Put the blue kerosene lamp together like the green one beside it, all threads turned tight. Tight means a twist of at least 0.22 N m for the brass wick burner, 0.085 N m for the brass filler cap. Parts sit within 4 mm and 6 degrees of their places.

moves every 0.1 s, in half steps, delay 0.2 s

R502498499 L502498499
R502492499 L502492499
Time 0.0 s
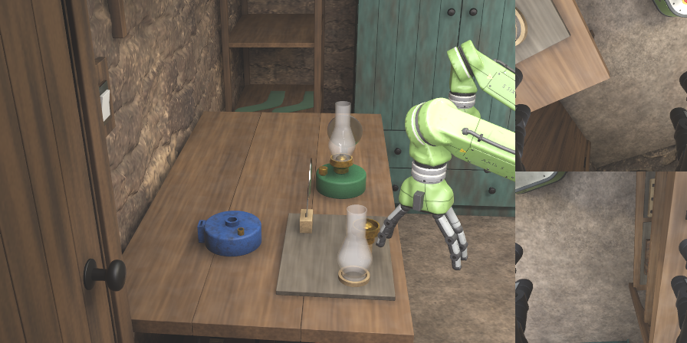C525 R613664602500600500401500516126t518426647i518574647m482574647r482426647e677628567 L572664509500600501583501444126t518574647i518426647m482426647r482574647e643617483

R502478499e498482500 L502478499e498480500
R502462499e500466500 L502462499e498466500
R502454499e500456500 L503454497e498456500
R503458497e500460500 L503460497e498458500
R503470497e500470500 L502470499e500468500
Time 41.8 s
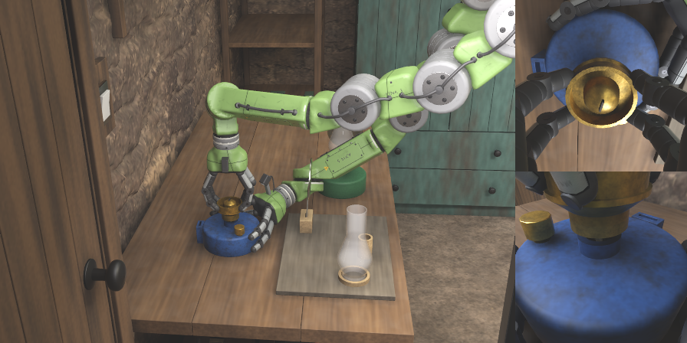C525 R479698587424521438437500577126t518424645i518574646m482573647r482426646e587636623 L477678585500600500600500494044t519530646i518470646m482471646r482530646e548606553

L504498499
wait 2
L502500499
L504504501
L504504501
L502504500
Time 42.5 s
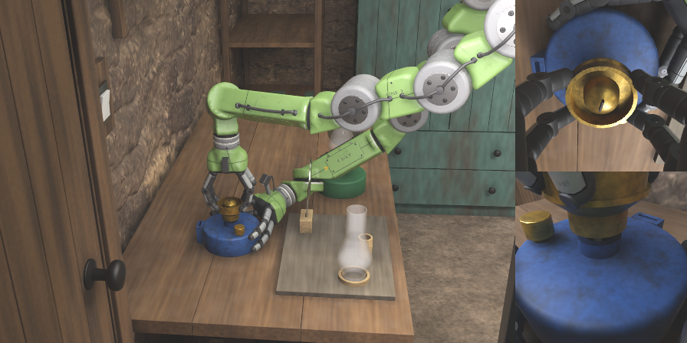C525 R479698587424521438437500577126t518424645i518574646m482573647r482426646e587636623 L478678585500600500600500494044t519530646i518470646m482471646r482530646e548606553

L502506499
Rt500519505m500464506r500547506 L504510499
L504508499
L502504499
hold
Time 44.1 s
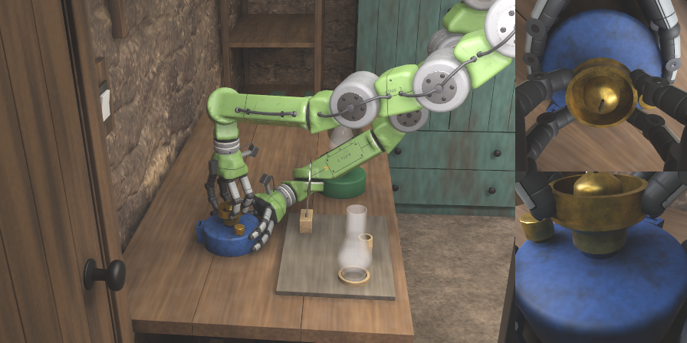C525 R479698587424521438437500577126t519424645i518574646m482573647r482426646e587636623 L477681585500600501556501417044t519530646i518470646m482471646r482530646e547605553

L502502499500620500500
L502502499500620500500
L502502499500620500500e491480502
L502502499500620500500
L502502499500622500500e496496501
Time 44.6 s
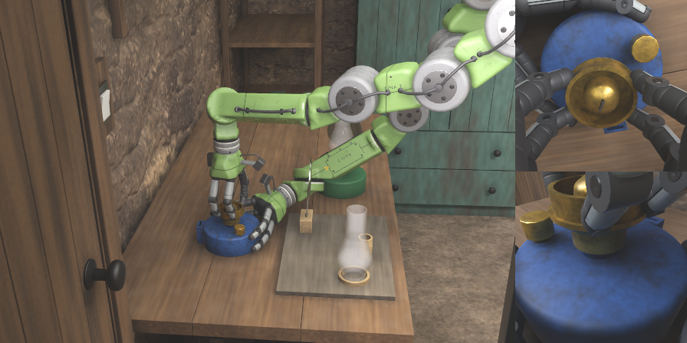C525 R480698587424521438437500577126t519424645i518574646m482573647r482426646e587636623 L478681585500600500455500411044t519530646i518470646m482471646r482530646e546602554

L502502499500622500500
L502502499500620500500
L502502499500620500500e498498501
L502502499502620500500
L502502499502620500500
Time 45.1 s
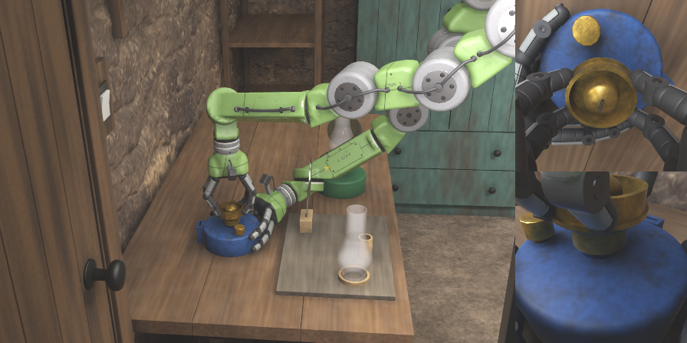C525 R480698587424521438437500577126t519424645i518574646m482573647r482426646e587636623 L478681585501600500400501495044t519530646i518470646m482471646r482530646e546600554

L504502499500620500500e500498500
L504502499500622502500
L504502499501622502500e500504500
L505502497502620500500e500502500
L503502497500620500500
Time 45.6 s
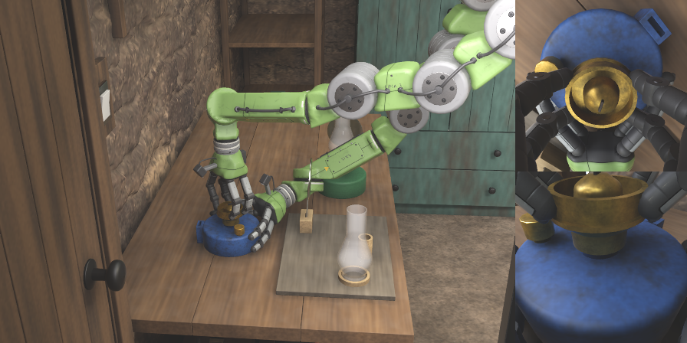C525 R479698587424521438437500577126t519424645i518574646m482573647r482426646e588637623 L478681585500600500447500585044t519530646i518470646m482471646r482530646e546600554

L503502497500620500500e498502500
Re492494500 L503502497502620500500t499488497i501520494m501520494r501480494
L503502497502620500500i501520494m501520494r501480494e499502498
L503502497502620500500i501520494m501520494r501480494
L500502498502616500500i501520494m501520494r501480494e498502500
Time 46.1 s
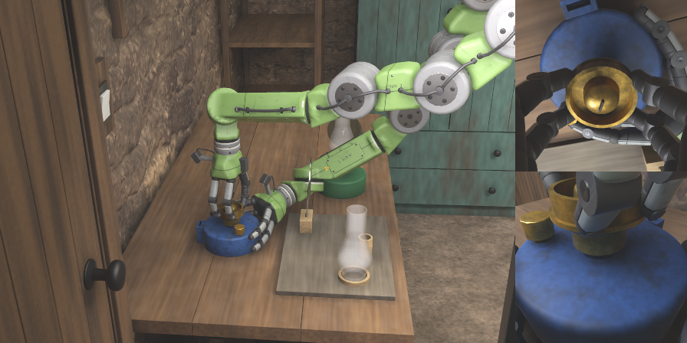C525 R480698587424521438437500577126t519424645i518574646m482573647r482426646e588637623 L478681585500600500548500588044t519530646i518470646m482471646r482530646e546600554

L500502498500596500500i501520494m501520494r501480494
L502502499500572500500i501520495m501519495r501480495
L502502499502540500500i501520495m501519495r501480495e494484501
Li501520495m501519495r501480495
Li501520495m501519495r501480495
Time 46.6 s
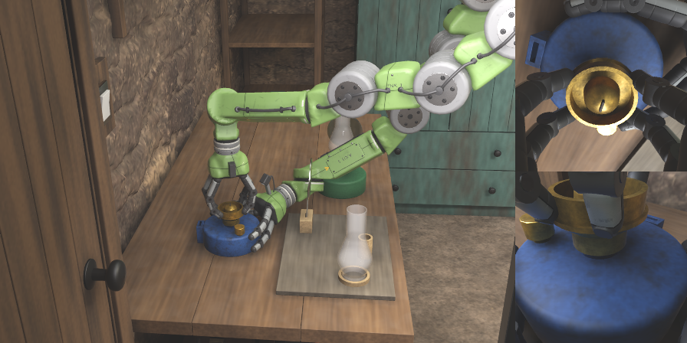C525 R479698587424521438437500577126t519424645i518574646m482573647r482426646e588637623 L478682585500600500597500524044t519530646i518470646m482471646r482530646e546599554

L502502499500500500500i501520495m501519495r501480495
Li501520495m501519495r501480495
Li501520495m501519495r501480495
Lt500490498i501515496m501515496r501484496
Lt500497499i500505499m500505499r500495499
Lt500501500i500499500m500499500r500501500
Lt500501500m500498500
Lt500502500i500498500m500498500r500502500
Lt500502500i500497500m500497500r500502500
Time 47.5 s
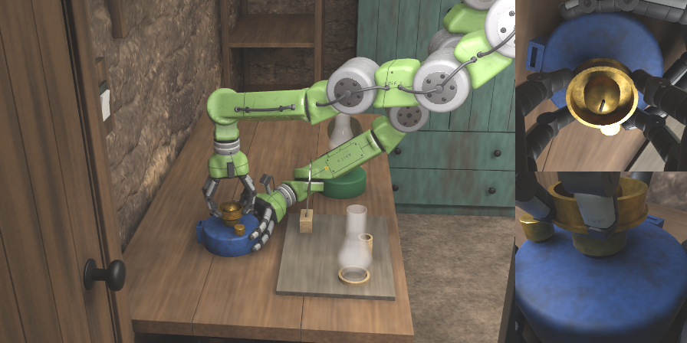C525 R479698587424521438437500577126t519424645i518574646m482573647r482426646e587636623 L477682585500600500598500521047t519532646i518469646m482470646r482531646e545598554

Rt499518505i501458507m501464506r501548506 Lt500502500r500503500
Lt500502500m500498500
L505498497500494500500t500501500m500498500
L505498497500466500500m500499500e502516499
Re496498501 L504498499500434500500t500499500
L502498499500406500500
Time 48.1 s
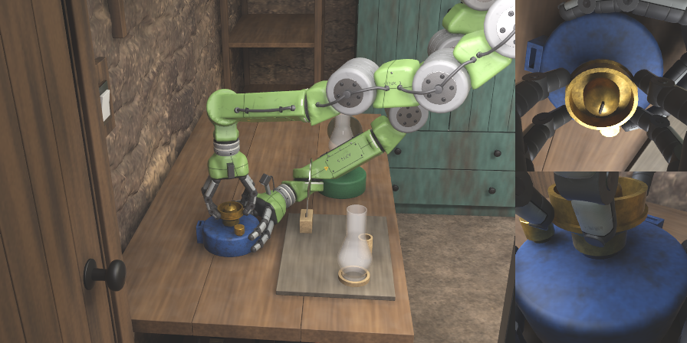C525 R479698587424521438437500577126t518424645i518574646m482573647r482426646e587636623 L478682585500600500597500523052t519535646i518466646m482467646r482534646e546598554

L502498499500390500500
L504500499500382500500i500499500m500499500
L504498501500380500500t500501500
L504498499500378500500
L504498499500380500500
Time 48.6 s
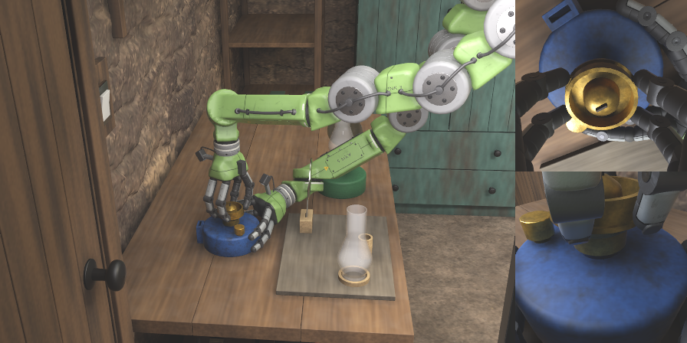C525 R479698587424521438437500577126t518424645i518574646m482573647r482426646e587636623 L478682585500600500550500586052t519534646i518466646m482466646r482535646e547602553

L504498499498380500500
L502498500498380500500
L502498500500380500500
L502498500500380500500
L502498499500380500500
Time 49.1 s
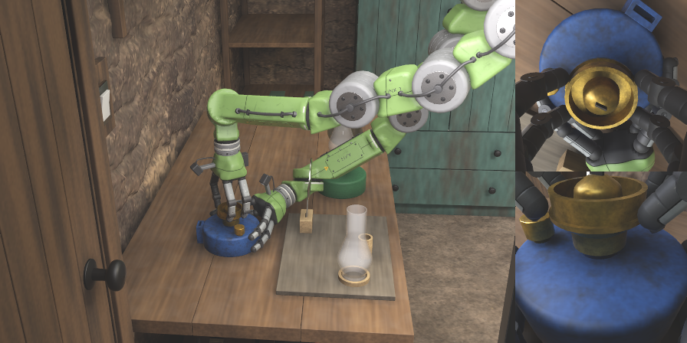C525 R479698587424521438437500577126t518424645i518574646m482573647r482426646e587636623 L478682585500600500448500586054t519535646i518465646m482465646r482535646e547605553

L502496499500380500500
L502498499500380500500
L502498499500380500500
L502498499500380500500
L502500499500380500500
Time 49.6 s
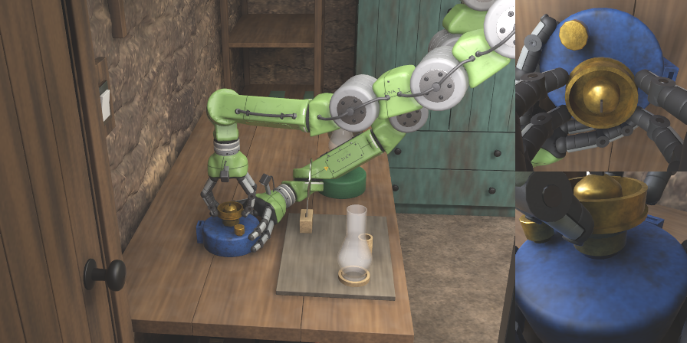C525 R479698587424521438437500577126t518424645i518574646m482573647r482426646e587636623 L478682585500600500400500496054t519535646i518465646m482465646r482535646e547607553

L500498498500380500500
L502498499500380498500
L503498497500380498500
L503498497500380500500
L503498497500380500500
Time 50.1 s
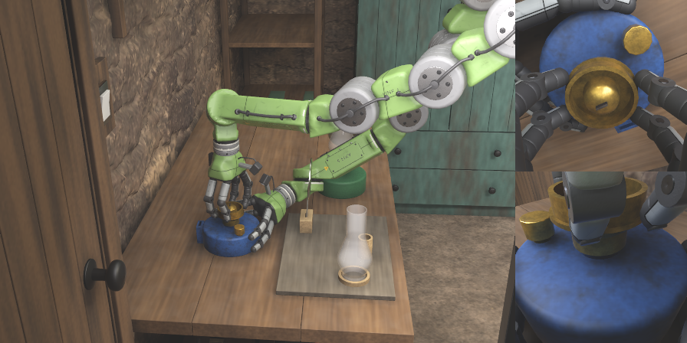C525 R479698587424521438437500577126t518424645i518574646m482573647r482426646e587636623 L477682585500600501456501410054t519535646i518465646m482465646r482535646e547607553

L504498499500380500500
L502498499500380500500
L502498499500380500500
L505498497500380500500
L505498497500384500500
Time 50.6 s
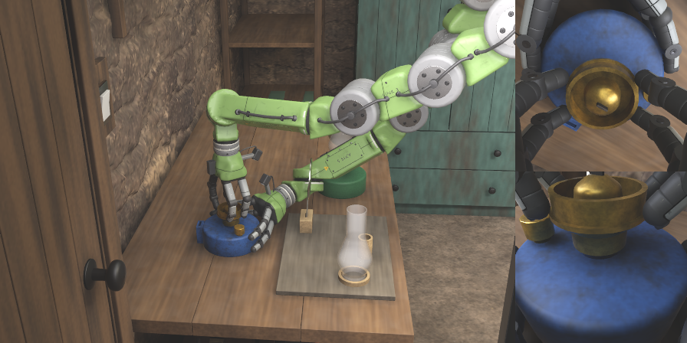C525 R479698587424521438437500577126t518424645i518574646m482573647r482426646e587636623 L477682585500600501557501418054t519535646i518465646m482465646r482535646e547608553

L504498499500404500500
L502498499500430500500t500498500i500502500m500502500r500498500
L502498499500462500500t500496500i500505500m500504500r500495500
L502498499500486500500t500496500
Lt500499500i500505500m500504500r500499500
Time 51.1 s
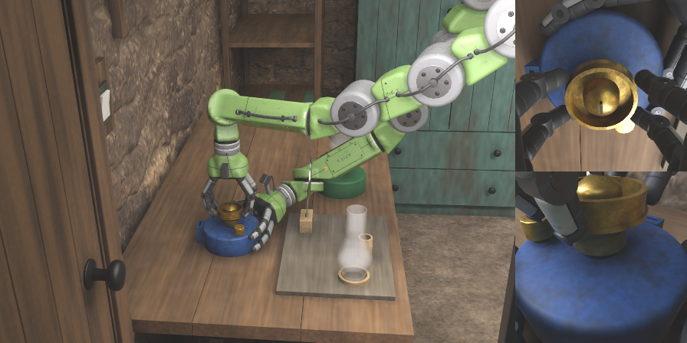C525 R479698587424521438437500577126t518424645i518574646m482573647r482426646e587636623 L478682585500600500600500494054t519535646i518465646m482466646r482535646e548609553

Lt500498500i500503500r500497500
Lt500494499i500508499m500508499r500491499
L505498497500506500500
L505498497500532500500
L502500499500566500500t500494499i500510498m500509498r500490498
L502500499500594500500t499493499i500511498m500511498r500489498
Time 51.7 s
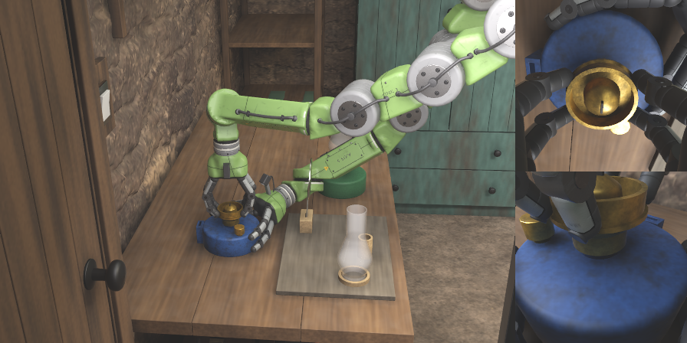C525 R479698587424521438437500577126t518424645i518574646m482573647r482426646e587636623 L478682585500600500600500499047t519532646i518469647m482469646r482532647e548609553

L502500499500610500500t499492498i500513497m500512497r500487497
L502500499500618500500t500491498i500514497m500513497r500486497
L500500498500620500500t500490498i500515496m500514497r500484496
L502500499500620500500t500489498i500516496m500515497r500483496
L502500499500620500500i500518495m500517496r500482495
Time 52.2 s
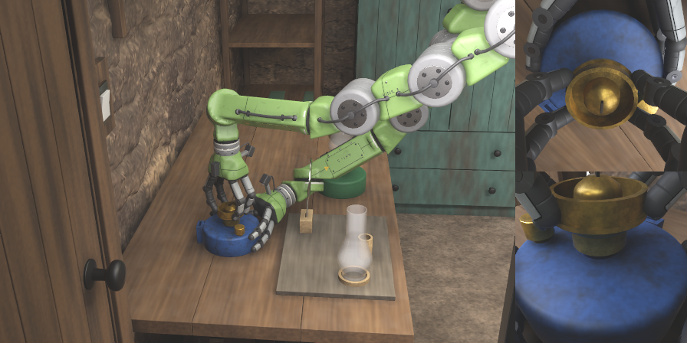C525 R479698587424521438437500577126t518424645i518574646m482573647r482426646e587636623 L478682585500600500568500427046t519531646i518469646m482470646r482531646e547608553

L502500500500620500500t499488497i500519495m500518496r500481495
L502500500502620500500t499487496i500520494m500519495r500480494
L502500500502620500500
L502500499500622500500
L502500500500620502500
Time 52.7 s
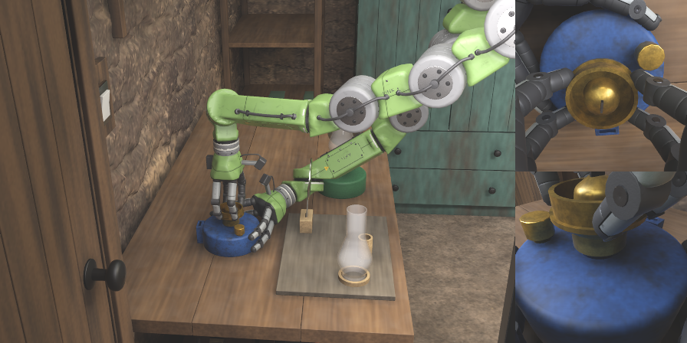C525 R479698587424521438437500577126t518424645i518574646m482573647r482426646e587636623 L478682585500600500469501405045t519531646i518470646m482470646r482531646e547607553

L502500500500620502500
L504500501500620500500
L504500501500620500500
L504500501500620502500
L506500501501620502500
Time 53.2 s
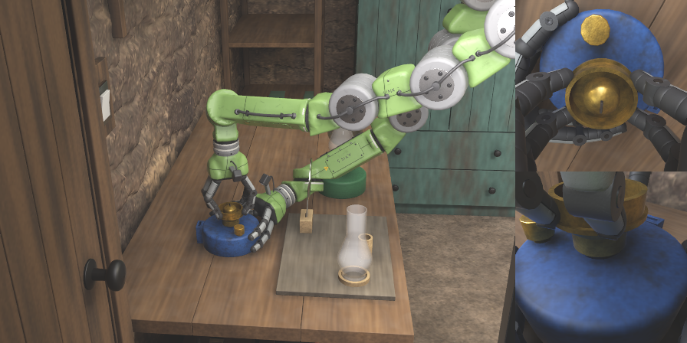C525 R479698587424521438437500577126t518424645i518574646m482573647r482426646e587636623 L478682585501600500402501482045t519531646i518470646m482470646r482531646e547606553

L506500499500620500500e500500500
L504500499500620500500
L504500499501620502500
L504500499501620502500
L504500499502620500500
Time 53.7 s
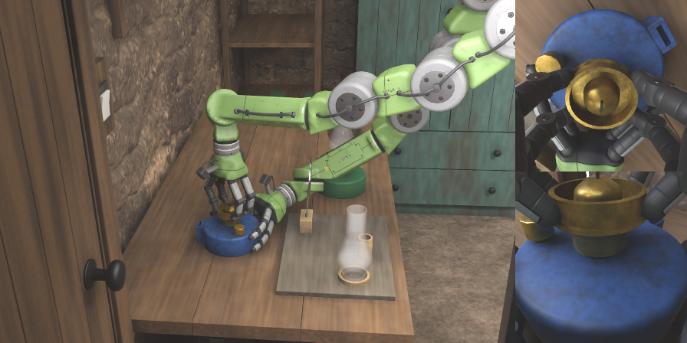C525 R479698587424521438437500577126t518424645i518574646m482573647r482426646e588637623 L478682585501600500436501577045t519531646i518470646m482470646r482531646e546605554

L504500499502620500500
L502500499502620500500
L504500499502620500500
L502500499502620500500
L502500499502616500500
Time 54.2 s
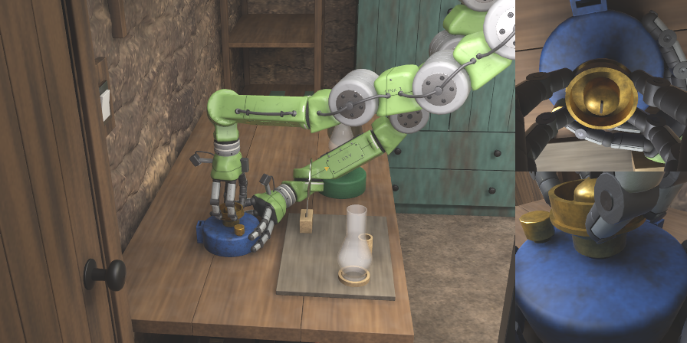C525 R479698587424521438437500577126t518424645i518574646m482573647r482426646e588637623 L478682585500600499537500593045t519531646i518470646m482470646r482531646e547603554

L502500499502596500500
L502500499502570499500
L502500499500538498500
Rt501517505i500457507r500549506 L503500497500514498500
hold
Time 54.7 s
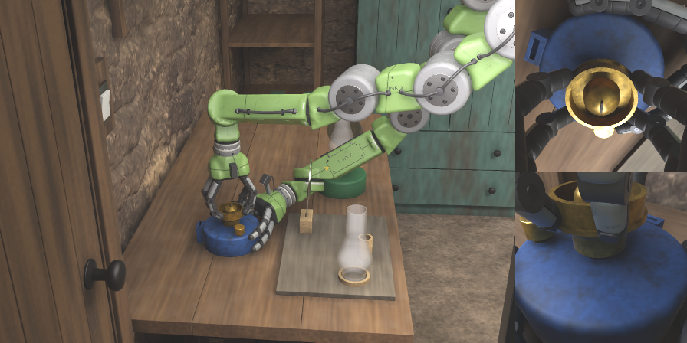C525 R479698587424521438437500577126t518424645i518574646m482573647r482426646e588637623 L478682585500600500596501529045t519531646i518470646m482470646r482531646e546601554

L503500497502500500500
hold
hold
Lt500490498i500515496m500514497r500485496
Lt500497499i500505499m500505499r500495499
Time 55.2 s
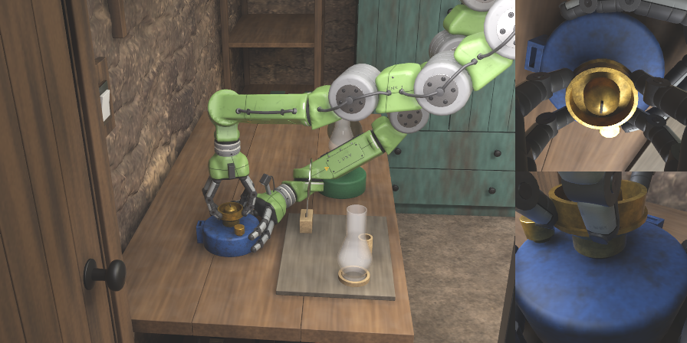C525 R480698587424521438437500577126t519424645i518574646m482573647r482426646e588637623 L478682585499600500598501522045t519531646i518470646m482470646r482531646e547601554

Lt500501500i500499500m500499500r500501500
Lt500501500i500499500r500501500
Lt500502500i500498500m500498500r500502500
Li500498500m500498500
L504498499500496498500m500498500
L504498499500476500500t500501500m500498500r500501500
L502498499500450500500i500499500
L502498499500430500500t499500500
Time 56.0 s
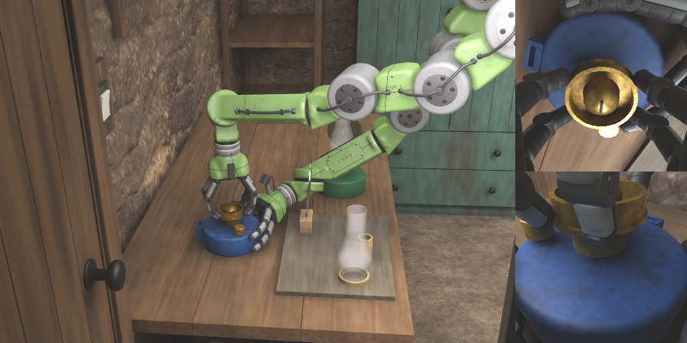C525 R479698587424521438437500577126t519424645i518574646m482573647r482426646e588637623 L478682585500600500597500525051t519534646i518467646m482467646r482534646e546601554

L502498499500418500500t500499500
L504498499500414500500
L504498499500414500500
L502498499500428500500
L502498499500448500500t500498501i500502501m500502501r500498501
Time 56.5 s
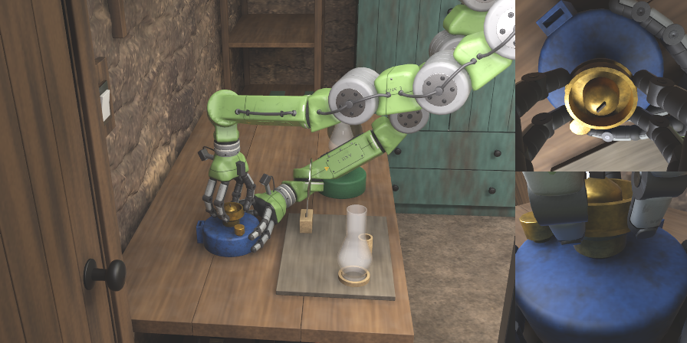C525 R479698587424521438437500577126t519424645i518574646m482573647r482426646e588637623 L478682585500600500561500579052t519534646i518466646m482467646r482534646e547603553

L502498499500472500500t500501501i500500501m500504501r500495501
Lr500495500
Lt500499500i500501500m500501500r500499500
Lt500493499i500509498m500508498r500492498
Li500510498m500509498r500491498
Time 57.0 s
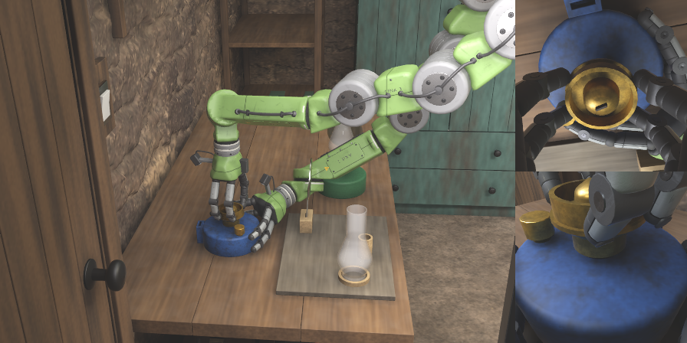C525 R479698587424521438437500577126t519424645i518574646m482573647r482426646e588637623 L478682585500600500532500595051t519534647i518466647m482468647r482533647e547604553

L504500499500504500500t500493499r500490498
L502498499500528500500t500493498i500510498m500509498r500490498
L502498499500556500500t500492498i500511498m500511498r500489498
L502498499500582500500t499492498i500513497m500512497r500488497
L502498499502592500500t499491498i500514497m500513497r500486497
L502500499502582500500t499490498i500516497m500514497r500485497
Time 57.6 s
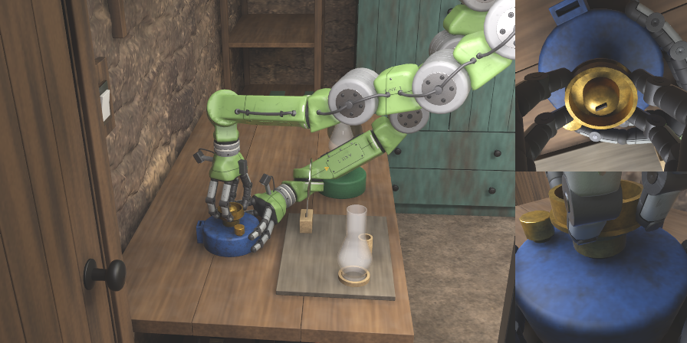C525 R479698587424521438437500577126t519424645i518574646m482573647r482426646e588637623 L478682585501600500556500583047t519531646i518468646m482469646r482531646e546603554

L502500499500562502500t499490498i500516497m500515497r500485497
L502500499500536502500t499489497i500517496m500516496r500483496
L502502499500514500500t499488497i500518495m500518495r500482495
Li500519495r500480495
hold
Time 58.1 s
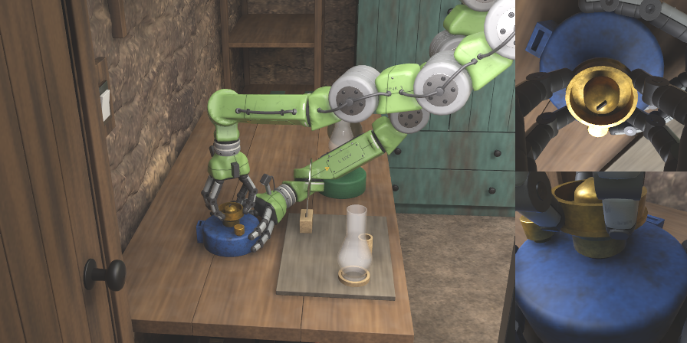C525 R480698587424521439437500578126t519424645i518574646m482573647r482426646e588637623 L478682585500600500590500543044t519530646i518470646m482471646r482530646e547602554

Rt499513504i500468507m500473506r500537507 Lt499491498i500514497m500514497r500485497
Rt500504502i500489504m500491503r500512504 Lt500497499i500505499m500505499r500495499
Rt500499500i500501500m500501500r500499500 Lt500501500i500499500m500499500r500501500
Rt500499500i500501500m500501500r500499500 Lt500501500m500498500
Rt500498500i500501500m500501500r500499500 Lt500502500i500498500m500497500r500502500
Rt500498499i500501500m500501499r500499499 Lt500502500i500497500m500497500r500503500
Rt500495497i500503498m500505497r500495497 Lt500503500r500503500
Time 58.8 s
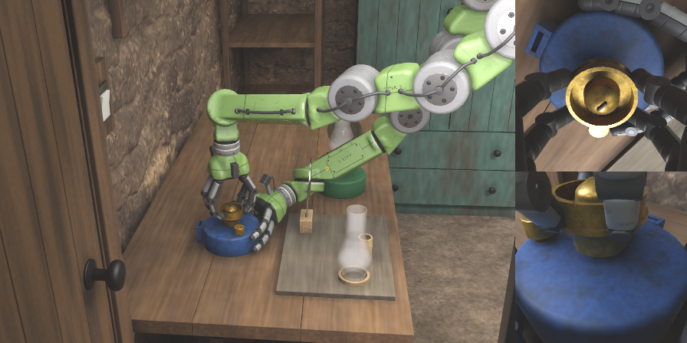C525 R480698587424521438437500578126t519422644i518578645m482576646r482424646e588637623 L478682585500600500590500543047t520531646i518468646m482469646r482532646e546601554

Rt500491494i500509494m500511493r500489493 Li500497500m500498500r500503500
Rt500489492i500514489m500514491r500486491 Lt499502500m500498500
Rt500492494i500510492m500510493r500490493 Li500499500
Rt500497497i500505496r500495496 Lt499500500i500501500
Lt500499500i500501500m500501500r500499500
